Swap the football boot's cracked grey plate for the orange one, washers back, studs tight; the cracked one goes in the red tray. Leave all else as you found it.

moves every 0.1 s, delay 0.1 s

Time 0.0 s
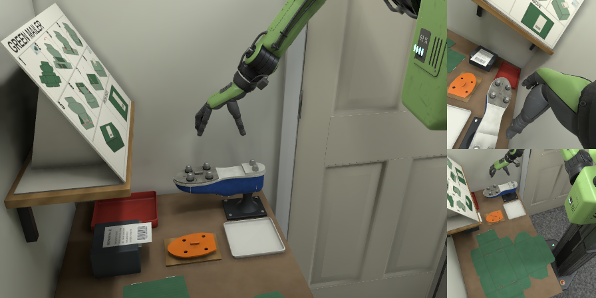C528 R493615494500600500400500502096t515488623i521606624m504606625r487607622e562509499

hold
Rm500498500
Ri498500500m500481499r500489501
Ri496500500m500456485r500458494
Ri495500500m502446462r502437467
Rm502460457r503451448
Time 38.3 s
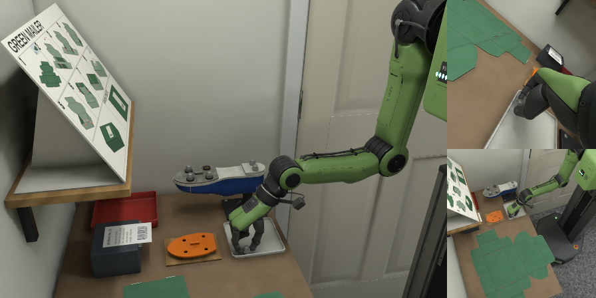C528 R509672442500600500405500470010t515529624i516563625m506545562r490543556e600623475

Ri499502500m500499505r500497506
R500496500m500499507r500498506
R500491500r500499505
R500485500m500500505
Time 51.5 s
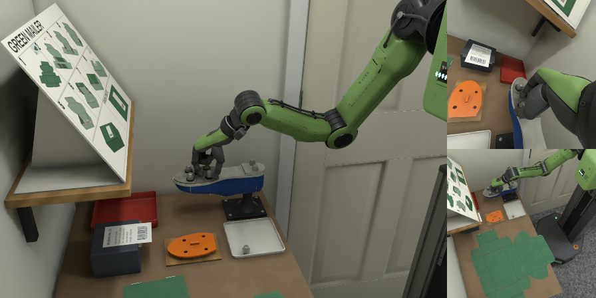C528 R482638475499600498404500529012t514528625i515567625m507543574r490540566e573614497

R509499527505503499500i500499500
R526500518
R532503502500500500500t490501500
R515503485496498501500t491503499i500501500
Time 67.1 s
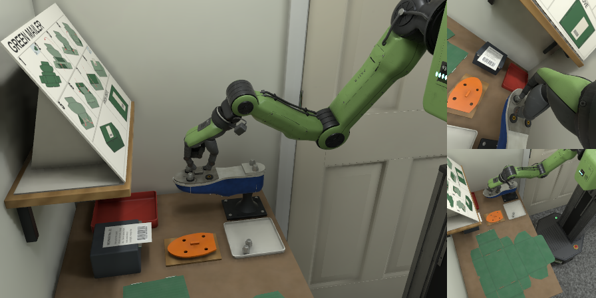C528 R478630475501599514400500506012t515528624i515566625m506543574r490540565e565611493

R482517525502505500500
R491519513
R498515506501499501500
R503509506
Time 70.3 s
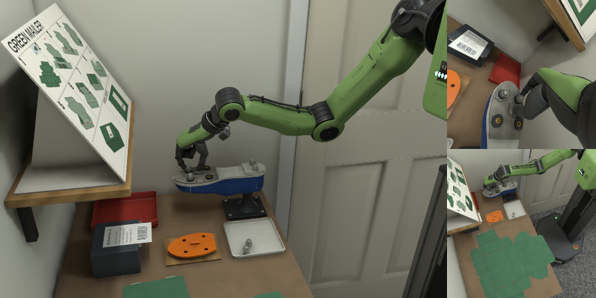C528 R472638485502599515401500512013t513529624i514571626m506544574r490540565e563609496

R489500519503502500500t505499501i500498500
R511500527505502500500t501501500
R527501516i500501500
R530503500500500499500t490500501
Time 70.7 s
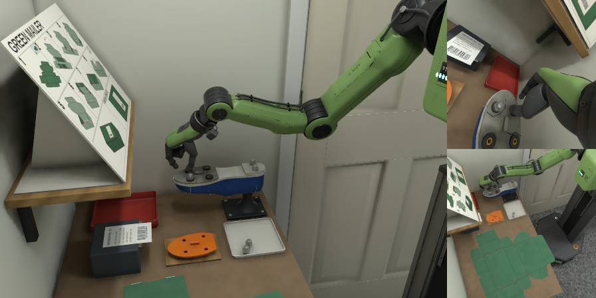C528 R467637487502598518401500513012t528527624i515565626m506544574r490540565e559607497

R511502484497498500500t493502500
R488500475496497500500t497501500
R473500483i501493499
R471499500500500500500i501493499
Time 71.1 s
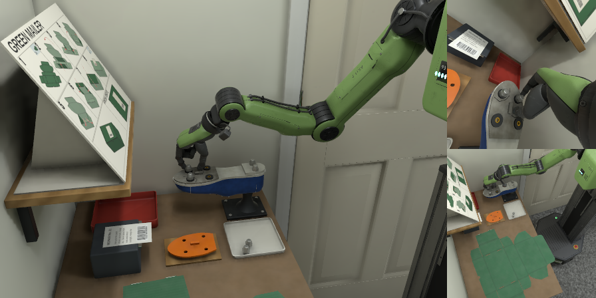C528 R472638485502599516401500512014t514528625i515571626m506544574r490540565e563609496

R489500518502502500500t505499500i500498500
R510500527504504500500t502504499
R526502516t495505499i499501500
R529503500500501500500t490504499
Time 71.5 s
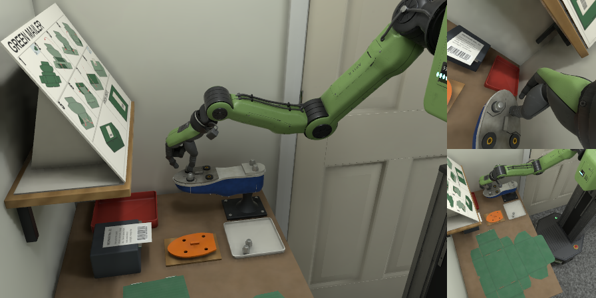C528 R467637488503598518401500514014t526525625i515565626m506544574r490540565e559607497

R511501483496499501500t495502499
R488500475495499500500t498500500i500499500
R473500482i501493499
R470500501500501500500i501493499
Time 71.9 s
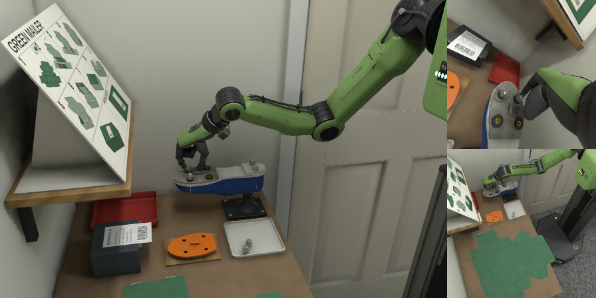C528 R472638485502599514401500515014t514529624i514571626m506544574r490540565e563609496

R489500518502503500500t505499501i500498500
R511499526504504500500t502501500
R527501516502503500500t495502500i500501500
R530503501500501500500t487500500
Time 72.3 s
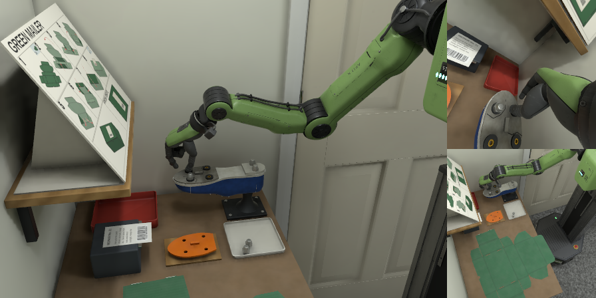C528 R467637487503599515402500518012t528528624i515565626m506544574r490540565e559606497

R511502484496499501500t492501500
R489500475495499500500t498500500
R473499483i501494499
R470499501500501500500t503500500i501493499
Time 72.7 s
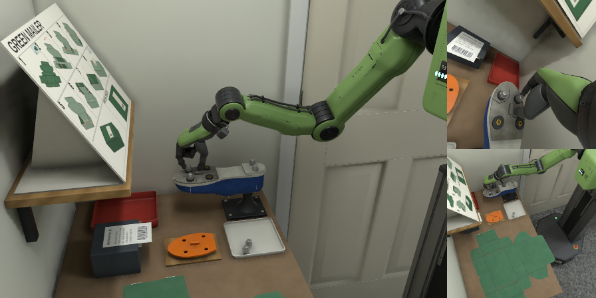C528 R472638485502599511402500519014t512528625i514571626m506544574r490540565e563609497

R488500518502503500500t506500500i500498499
R511500526503504500500t502502499
R527501515502503500500i500501500
R531502500500501500500t491501500
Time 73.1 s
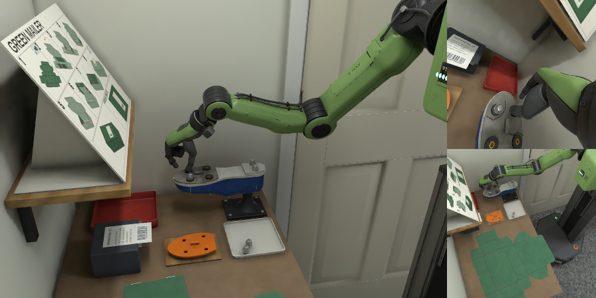C528 R467637488503599513402500522012t527527624i515565625m506544574r490540565e559606497

R512502484496499501500t492502500
R489500476495499500500t497500500
R473500484i501494499
R470501500500501500500i501493499
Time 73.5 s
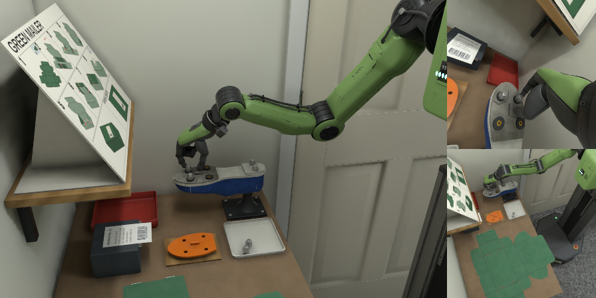C528 R472637485502600509403500523014t513529624i514571626m506544574r490540565e563609497

R488500517502503500500t506499501i500498500
R511500526504504499500
R527501515502503500500t496502500
R531502500500501500500t487500500
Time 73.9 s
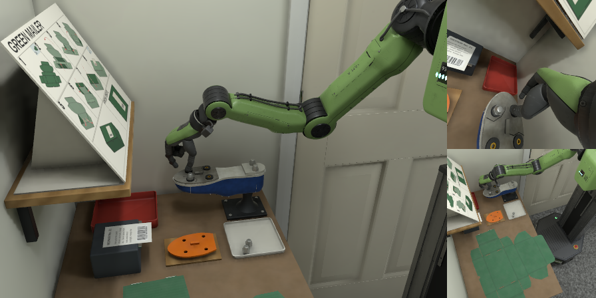C528 R467637488503599511403500526011t528528624i515565625m506544574r490540565e559606497

R512502485496499501500t490501500
R489500476495498501500t497500500i500499500
R473500483496499500500i501495499
R471500500499501500500t503499500i501493499
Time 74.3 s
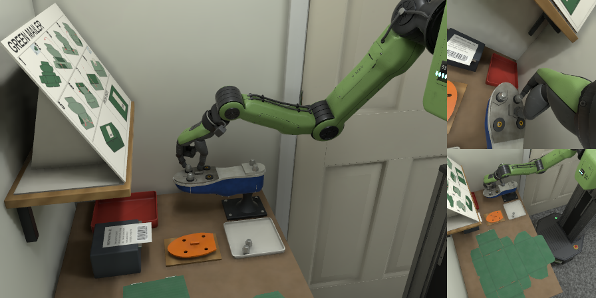C528 R472637485502600507403500526014t512528624i514571626m506544574r490540565e563609497

R488500517502503500500t507499501i500498500
R509499527504504499500
R518500519503503499500t497502499i500501500
R517502507501502499500t491501500
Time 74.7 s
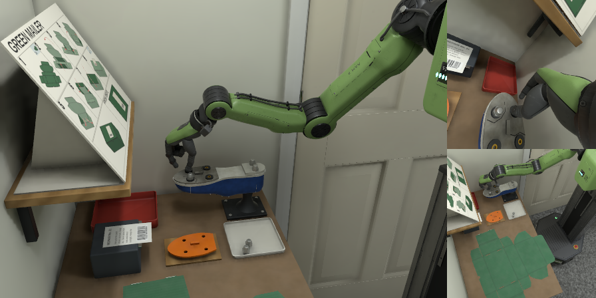C528 R466637488502600508404500529012t527527625i515565626m506544574r490540565e558606497

R507503497498501500500t489503499
R497501488497500501500
R495500488
hold
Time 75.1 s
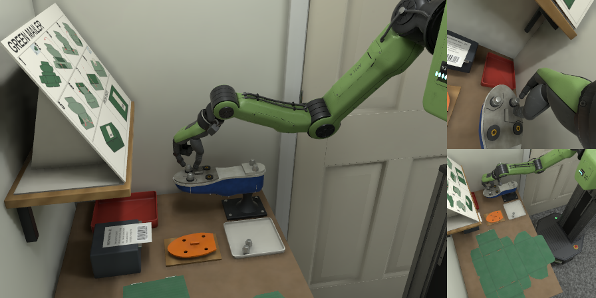C528 R470637488503600507405500531012t515528624i515566625m506544574r490540565e561608498

R500499498500499500500
hold
R500500500t501500500
hold
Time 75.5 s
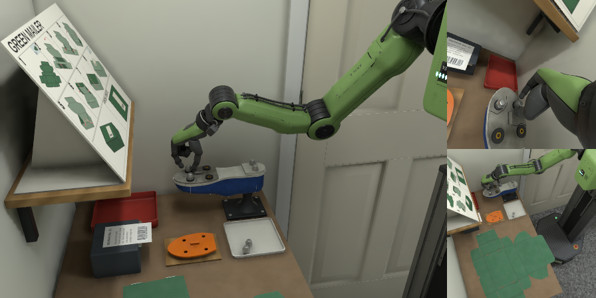C528 R470637487503600506405501530011t515528624i515566625m506544574r490540565e561607497

hold
hold
hold
R502501503503496500500
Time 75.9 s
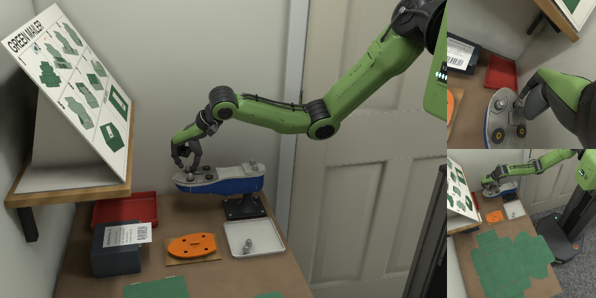C528 R470637486502600506405500530011t515528624i515566625m506544574r490540565e561608497

R504501506507492499500
R505501507508490498500
R505500506508490498500
R511500501
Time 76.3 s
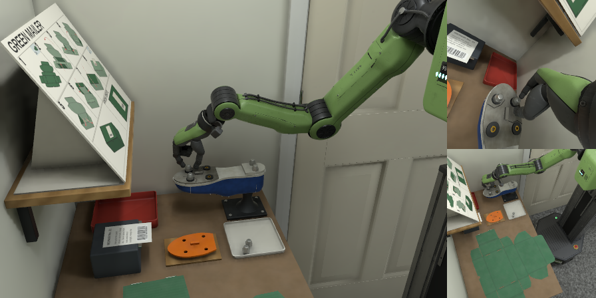C528 R471638489503599514402500521011t515528624i515566625m506544574r490540565e562608499

R515500493500498500500
R503500482496499501500
R486500475494499501500
R473500483i502491498
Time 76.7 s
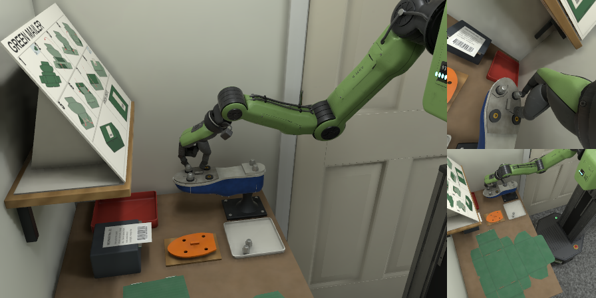C528 R474638488502599516401500515015t515528624i514573626m506544574r490540565e565609499

R471500501500501500500i501492499
R489500518502503499500t505499501i500498500
R511500526504504499500i500501500
R527501517502503500500t494503500i499501500
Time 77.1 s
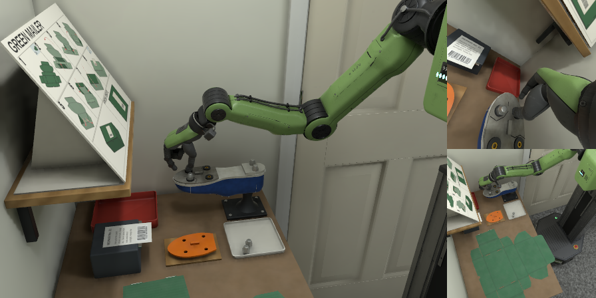C528 R465637485503599514401500516013t521525625i516564625m506544574r490540565e558606495

R530503501499502500500t487502500
R511501483496500501500t494502499
R488500474495498501500t499500500
R472499482496499501500
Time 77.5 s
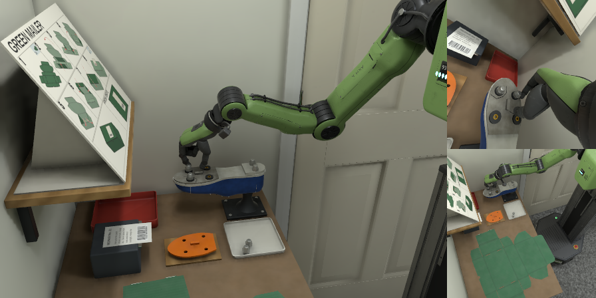C528 R475638488503599514402500520013t515528624i514569626m506544574r490540565e565609499

R471499500500501500500i501493499
R489500517502503499500i501498500
R511500526504504499500t501504499
R526501516502503500500
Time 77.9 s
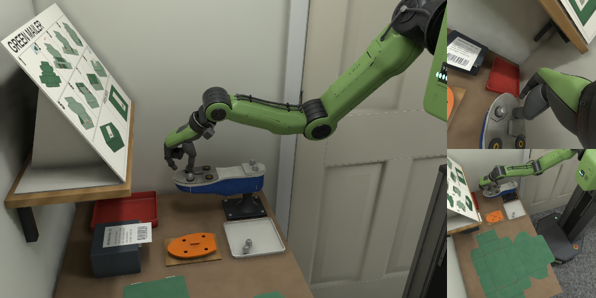C528 R466637486503599512402500521015t520524625i515565625m506544574r490540565e558606495

R529501500499501501500t490506499i499500500
R511500482496499501500
R488500474495498501500t499500500
R471500483496499501500i501496499
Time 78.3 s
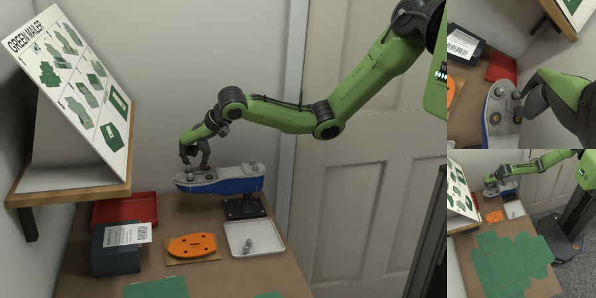C528 R475638488502599512403500523013t515529624i514569626m506544574r490540565e565609500

R470500500500501499500i501493498
R489500517502503499500t505498501i500498500
R511499526504504500500
R527500516502503500500t496503499
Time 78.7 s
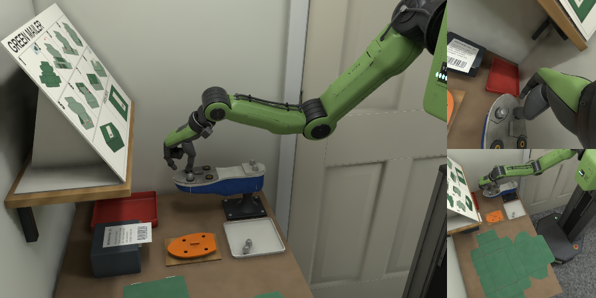C528 R465637486503600510403500524014t520525625i515565625m506544574r490540565e558606495

R531502500500502500500t490502500
R512502483496499501500t494503499
R488501475495498501500t498501500
R471500483496499501500i501497499
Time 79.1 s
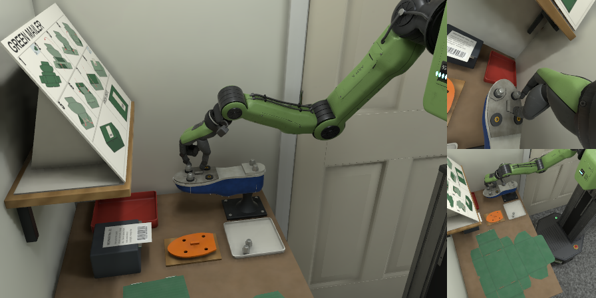C528 R475638488502600509404500527013t516528624i514568626m506544574r490540565e565609500

R470500499499501499500i501493498
R489499517502503499500t505498500i500498499
R511499526504504499500t502501500
R527500515502503500500i500501500
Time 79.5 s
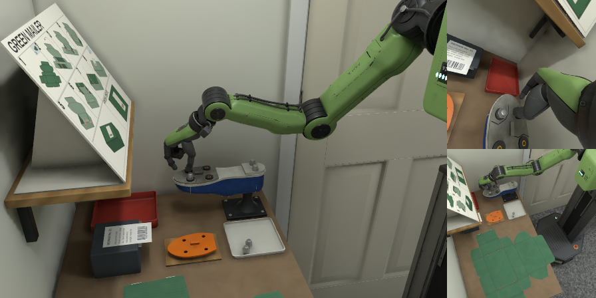C528 R465637486503600507404500528014t520526625i515565625m506544574r490540565e558606496

R531501500500501500500t491503500
R512501483496499501500t494503499
R488500475495498501500
R471500483496499501500t498500500
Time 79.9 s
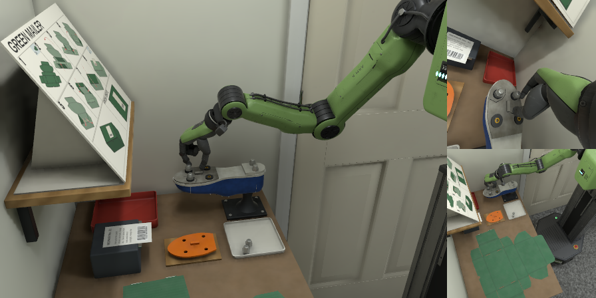C528 R475637488502600507405500531013t517528624i514568625m506544574r490540565e565609500

R469501499499501500500i501493499
R488500517502503500500t506498501
R510499527504504499500i500499500
R519500519503503499500
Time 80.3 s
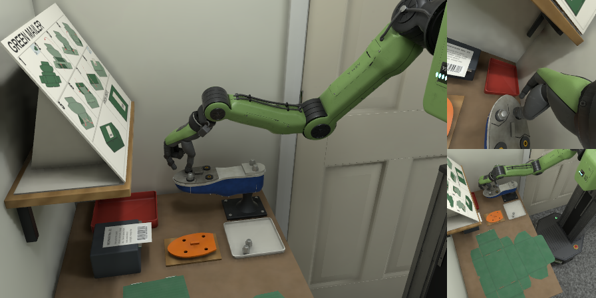C528 R465637486502600505405500532014t519526625i515566625m506544574r490540565e558606496

R517501507501502499500t488502500
R506502496498501501500t489506499
R497501488497500501500t497502499
R496500488498499501500
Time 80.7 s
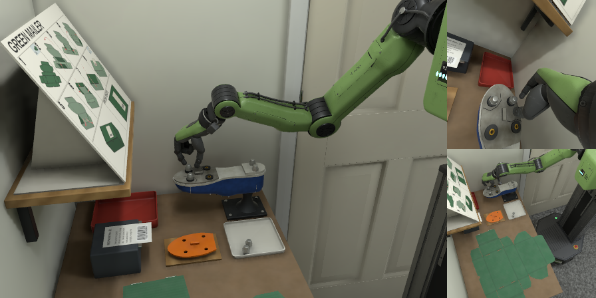C528 R471637490502600505406500535012t515528625i515566625m506544574r490540565e562608500

R498499494t501499500
R500500498
R500500500
hold
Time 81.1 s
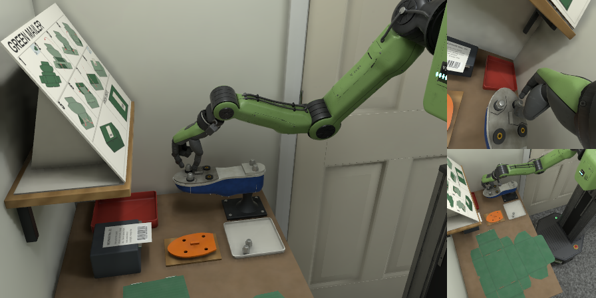C528 R470637487501600504406500535012t515528624i515566625m506544574r490540565e561608498

hold
hold
hold
hold
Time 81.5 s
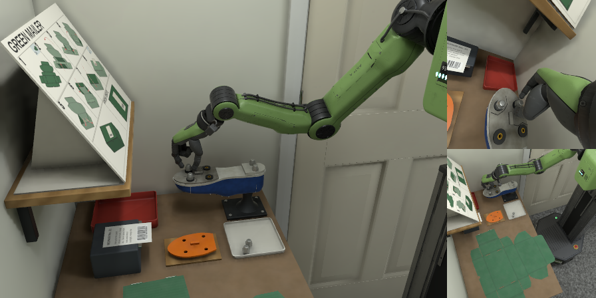C528 R470637487501600504406500534012t515528624i515566625m506544574r490540565e561608498

R503500507503499499500
R507500511505498498500
R513499506
R516499495499500500500
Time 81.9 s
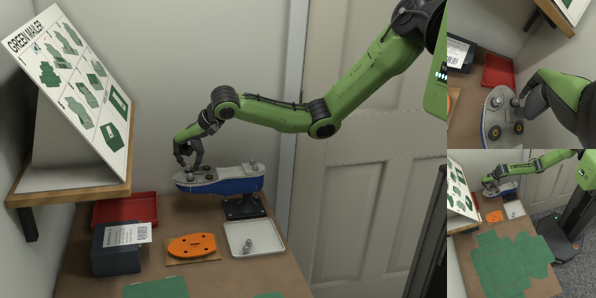C528 R471638489503600507406500533012t515528624i515566625m506544574r490540565e562608499

R504500482496499501500
R486500476495498502500
R471500484496499502500
R469500500499501500500i501492499
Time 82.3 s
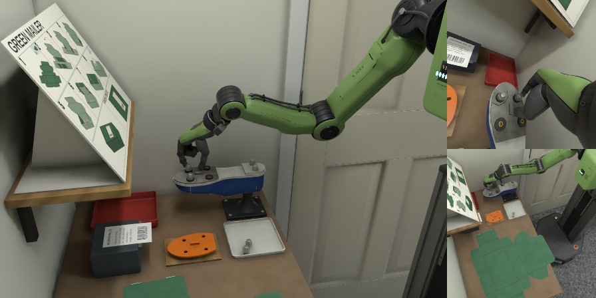C528 R473637486501600503405500532015t512528624i514572626m506544574r490540565e563609498

R488500516502503499500t507499501i500497500
R511499526504505499500i500499500
R528500516
R532502500500501500500t491501500i500501500
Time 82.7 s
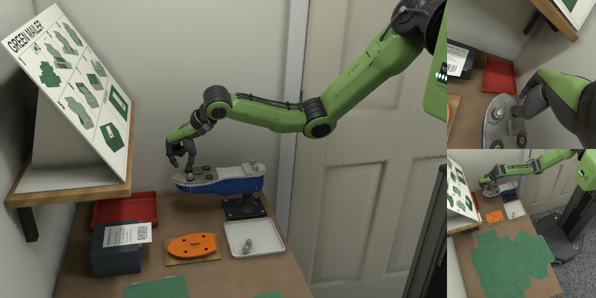C528 R467637488502600505406500535012t526527624i515565625m506544574r490540565e559606498

R512502483496499502500t492502500
R488501475495498502500t497500500
R471500484496499501500
R469500499499501500500i501493499
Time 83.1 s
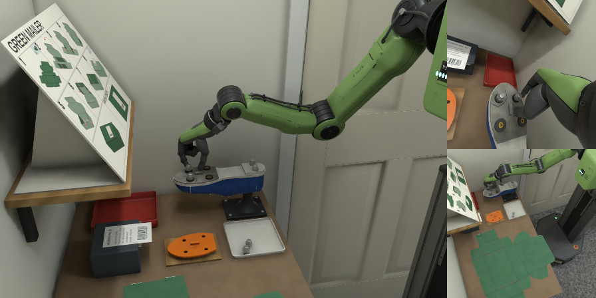C528 R473637486500600501407500536014t512529624i514572626m506544574r490540565e563609498

R488500516502503499500t507498501i500497500
R512499526504504499500i500499500
R528500515502503499500
R531501499500501500500t491501500
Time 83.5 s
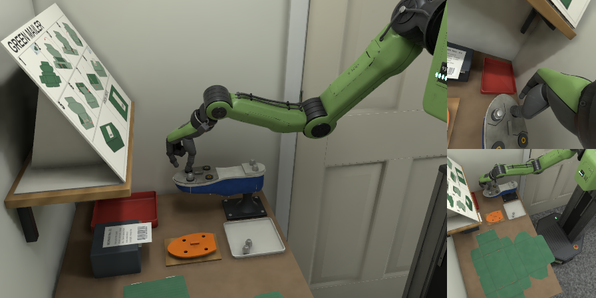C528 R467637488501600503408500539013t527527625i515566626m506544574r490540565e559606498

R512502483496499502500t492502499
R489501475495498502500
R472500484t498500500
R469500499500500500500i501494499
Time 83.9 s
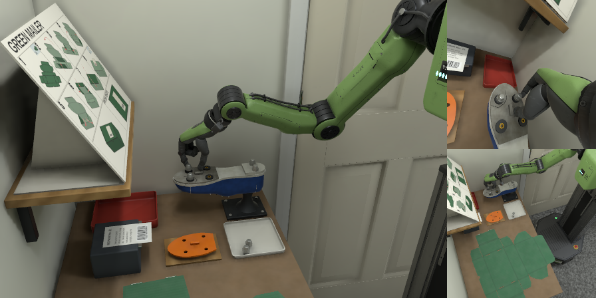C528 R473637486499600499408500539013t512529624i514571626m506544574r490540565e564609498

R488500518503502498500t502500500
R511499526504504498500t501500500
R528500514
R532502499501500500500
